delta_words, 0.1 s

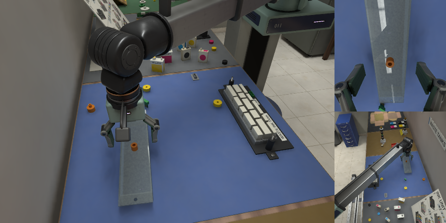R -91 411 362, 0 100 0, -99 0 -13, 88. Base. Camera 480, -2 66 75, 100 2 0

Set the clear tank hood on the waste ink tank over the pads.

R down 27 tipaway 0
